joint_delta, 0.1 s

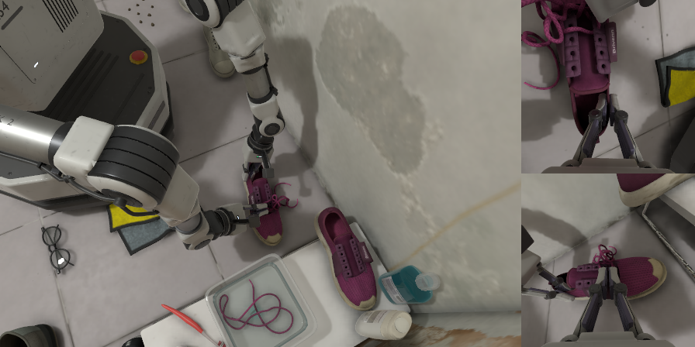R joints 93 -3 91 133 -54 32, 609 -91 96, 54 62 -57, 47 -78 -41, 3. L joints 96 -20 75 52 -30 -88, 538 6 63, -11 -35 -93, -85 -45 27, 4. Torso joints 30. Camera 648 -360 947, -8 40 -91, 95 32 5

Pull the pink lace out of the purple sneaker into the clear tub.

R524489496452573549498 L501500501503501497497
